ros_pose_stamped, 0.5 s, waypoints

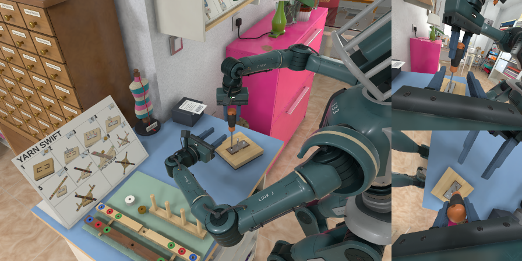R 463 73 205, 0 -1 -100, 80 60 -1, 33. L 467 160 180, -9 -100 2, -100 9 0, 50. Base. Camera -50 834 909, 52 -57 -64, -77 -64 -6
right_pose: {position: {x: 0.4631, y: 0.0728, z: 0.2054}, orientation: {x: 0.449, y: 0.894, z: -0.006, w: 0.005}}
right_gripper: {position: 0.0329}
left_pose: {position: {x: 0.4667, y: 0.1595, z: 0.1804}, orientation: {x: 0.472, y: -0.516, z: 0.482, w: 0.528}}
left_gripper: {position: 0.0500}
base: {forward: 0.0000, left: 0.0000, turn_left: 0.000}

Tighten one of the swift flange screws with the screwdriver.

right_pose: {position: {x: 0.4654, y: 0.0709, z: 0.2033}, orientation: {x: 0.849, y: 0.529, z: -0.007, w: -0.002}}
right_gripper: {position: 0.0002}
left_pose: {position: {x: 0.4667, y: 0.1599, z: 0.1808}, orientation: {x: 0.478, y: -0.513, z: 0.483, w: 0.525}}
base: {forward: -0.0005, left: 0.0000, turn_left: 0.000}
